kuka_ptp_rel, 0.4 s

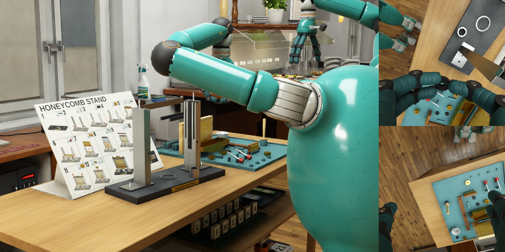R joints 148 84 -105 92 -55 109 126, 399 -324 376, 0 -1 -100, 0 100 -1, 126, tips 0 -75 146, 12 74 147, -12 74 147. L joints 108 65 -60 114 -66 102 110, 377 142 251, 1 0 -100, 84 54 0, 11, tips 0 17 129, 12 -9 129, -12 -14 132. Torso joints 469. Base. Camera -744 1211 480, 75 -63 -19, -64 -77 0

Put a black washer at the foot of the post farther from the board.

R: PTP_REL {A1 -0.04, A2 0.06, A3 -0.02, A4 -0.05, A5 -0.04, A6 0.00, A7 -0.10}
L: PTP_REL {A1 -3.08, A2 15.27, A3 4.95, A4 2.38, A5 4.24, A6 4.54, A7 -10.92}
L: GRIP(0.0)
L: SET_middle({middle_x 0.0, middle_y 1.4, middle_z -0.7})
SET_base({forward -0.1, left 0.3, turn_left 0.01})
